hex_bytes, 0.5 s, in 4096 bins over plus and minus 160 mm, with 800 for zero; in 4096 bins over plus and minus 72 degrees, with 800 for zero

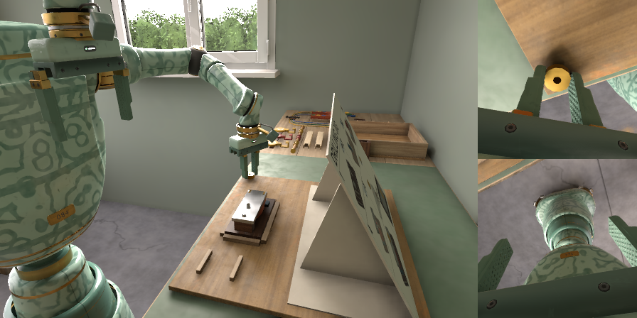R -227 116 448, 0 100 0, -47 0 -88, 110. L 20 386 814, 1 100 0, -80 0 -60, 27. Base. Camera 417, -1 39 92, 100 3 0

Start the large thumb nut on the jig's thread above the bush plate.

80080080080080080000089187A74D7FC7FE7FFCF0800800800
